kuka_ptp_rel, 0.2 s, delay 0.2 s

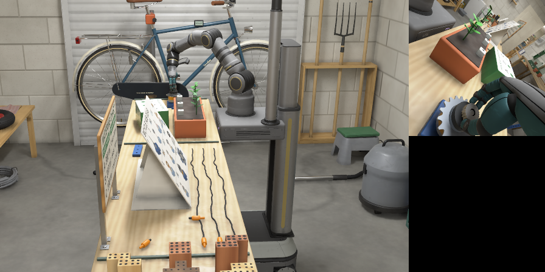R joints 38 37 -14 78 35 93 -137, 390 -246 103, 0 0 -100, 18 98 0, 26, tips 13 19 105, 20 58 106, 6 58 105. Torso joints 522. Base. Camera 383 2316 766, -6 -94 -34, -100 6 0

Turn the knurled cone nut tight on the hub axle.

GRIP(8.8)
SET_thumb({thumb_x 0.4, thumb_y 6.0, thumb_z -1.8})
SET_index({index_x -0.3, index_y 0.5, index_z -1.2})
SET_middle({middle_x -0.4, middle_y 0.7, middle_z -1.1})
